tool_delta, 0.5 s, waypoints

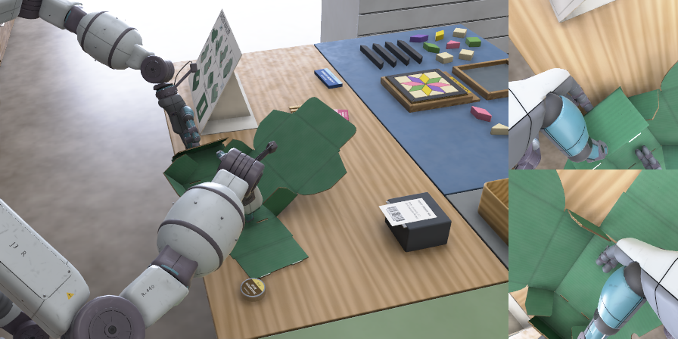R -82 850 1151, -38 28 88, 34 93 -15, 119, tips 21 -23 146, 30 140 148, 7 133 150. L -195 863 1353, 42 32 -85, 1 -94 -35, 40, tips 21 -17 154, 22 -99 155, 8 -54 93. Base. Camera 941, -2 58 82, 100 4 0

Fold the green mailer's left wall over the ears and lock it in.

R499505503502500501500t500500500i500500500m497515496 L509543538508500500499t500501500i499500500m499500500 B500500500
